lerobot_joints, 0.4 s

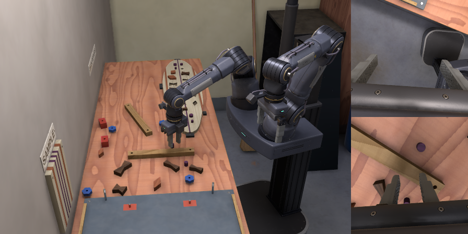R joints -58 76 -58 63 39 72 79, 527 84 68, 1 -4 -100, -92 -39 1, 33. L joints 23 -8 -1 90 -18 90 -26, 299 435 308, 0 0 -100, 0 -100 0, 110. Torso joints 532. Base. Camera 946 1376 1080, -26 -80 -54, -95 33 -2
{"right_j1.pos": -58.5, "right_j2.pos": 76.1, "right_j3.pos": -58.5, "right_j4.pos": 63.3, "right_j5.pos": 38.6, "right_j6.pos": 72.5, "right_j7.pos": 78.9, "right_grip.pos": 30, "left_j1.pos": 23.2, "left_j2.pos": -8.1, "left_j3.pos": -1.1, "left_j4.pos": 89.9, "left_j5.pos": -18.4, "left_j6.pos": 89.7, "left_j7.pos": -25.6, "left_grip.pos": 100, "t1.pos": 532.1, "forward.pos": 0.0, "left.pos": 0.0, "turn_left.pos": 0.0}

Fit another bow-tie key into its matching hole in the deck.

{"right_j1.pos": -49.7, "right_j2.pos": 85.5, "right_j3.pos": -55.3, "right_j4.pos": 35.8, "right_j5.pos": 39.2, "right_j6.pos": 81.9, "right_j7.pos": 84.2, "right_grip.pos": 30, "left_j1.pos": 23.2, "left_j2.pos": -8.2, "left_j3.pos": -1.0, "left_j4.pos": 89.9, "left_j5.pos": -18.4, "left_j6.pos": 89.8, "left_j7.pos": -25.6, "left_grip.pos": 100, "t1.pos": 531.9, "forward.pos": -0.1, "left.pos": 0.1, "turn_left.pos": 0.0}
